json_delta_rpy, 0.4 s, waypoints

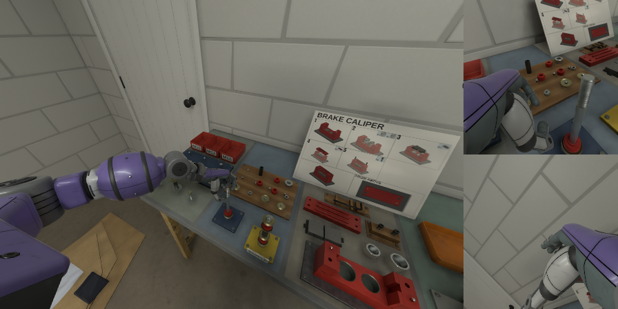R 459 -225 468, 37 92 -9, 91 -35 21, 96, tips 15 -12 123, 21 106 124, 4 106 125, -13 107 122. L 463 151 57, -15 -45 -88, -93 37 -2, 18, tips 17 -24 107, 17 -70 108, 6 -44 74, -10 -41 66. Base. Camera 141 29 524, 74 26 -63, 33 -94 0

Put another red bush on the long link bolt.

{"right": {"position": {"x": 0.3, "y": -0.5, "z": -0.2}}, "left": {"position": {"x": 139.1, "y": -67.0, "z": 2.3}, "rotation": {"roll": 6.4, "pitch": -2.3, "yaw": -7.7}, "index": {"index_x": 0.1, "index_y": 0.6, "index_z": -0.1}, "middle": {"middle_x": 0.0, "middle_y": 0.0, "middle_z": 0.1}, "ring": {"ring_x": 0.0, "ring_y": 0.0, "ring_z": -0.7}}}
